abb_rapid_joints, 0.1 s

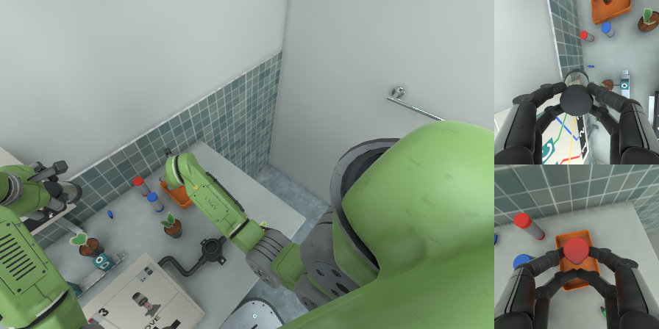R joints -12 -6 36 79 148 89 -106, 615 -108 125, 57 2 -82, 3 -100 0, 27, tips 18 -21 146, 18 22 146, -18 6 142, -18 -6 142. L joints -3 -14 80 73 129 136 133, 571 168 358, 54 -4 -84, -84 -2 -54, 29, tips 19 22 145, 18 -23 145, -18 -22 146, -18 23 145. Torso joints 775. Base. Camera 94 -43 814, 49 -35 -80, -58 -81 0
T_ROB_R: MoveAbsJ [-12.3,-5.9,36.5,78.5,147.5,89.3,-105.7], vmax, fine, tool0;
T_ROB_R: g_MoveTo 26.5;
T_ROB_R: Set_thumb [18.4,-21.0,146.3];
T_ROB_R: Set_index [18.4,21.5,146.4];
T_ROB_R: Set_middle [-18.4,6.0,142.0];
T_ROB_R: Set_ring [-18.4,-5.9,141.8];
T_ROB_L: MoveAbsJ [-3.5,-14.2,80.2,73.4,129.4,135.6,133.4], vmax, fine, tool0;
T_ROB_L: g_MoveTo 29.2;
T_ROB_L: Set_thumb [18.8,22.1,145.2];
T_ROB_L: Set_index [18.4,-23.1,145.3];
T_ROB_L: Set_middle [-18.4,-22.1,145.7];
T_ROB_L: Set_ring [-18.4,22.6,145.5];
Set_torso [775.0];
Set_base [0.0,0.0,0.0];

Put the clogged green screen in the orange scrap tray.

T_ROB_R: MoveAbsJ [-12.4,-5.3,33.6,77.0,149.3,84.4,-103.3], vmax, fine, tool0;
T_ROB_R: g_MoveTo 11.2;
T_ROB_R: Set_thumb [18.4,-4.9,140.3];
T_ROB_R: Set_index [18.4,-1.5,137.4];
T_ROB_R: Set_middle [-18.4,-1.1,138.9];
T_ROB_R: Set_ring [-18.4,0.4,138.9];
T_ROB_L: MoveAbsJ [-3.5,-14.3,80.3,73.4,129.3,135.6,133.4], vmax, fine, tool0;
T_ROB_L: g_MoveTo 14.4;
T_ROB_L: Set_thumb [17.6,-1.8,134.3];
T_ROB_L: Set_index [22.4,11.9,128.3];
T_ROB_L: Set_middle [-14.4,11.9,128.7];
T_ROB_L: Set_ring [-14.4,-12.4,128.5];
